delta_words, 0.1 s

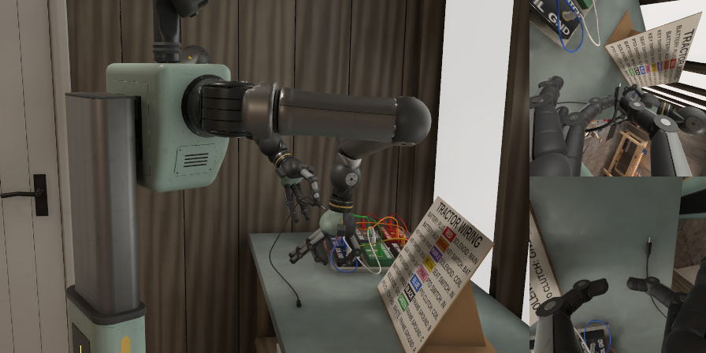R 175 501 1412, -11 99 0, -99 -11 -3, 22, tips 0 -21 129, 23 102 129, 0 19 131, -23 101 130. L 143 382 1640, 52 61 -60, 41 -80 -45, 4, tips 0 11 144, 23 -78 145, 0 -10 146, -23 -78 145. Base. Camera 606, 0 19 98, 100 -1 0

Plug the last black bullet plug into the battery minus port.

R left 51 up 3 near 18 cw 2 open 1t500500500i500500500m500501500r500502499 L left 1 up 1 tipaway 0 close 4t500474485i500501500m500540471r500500500 B500500500
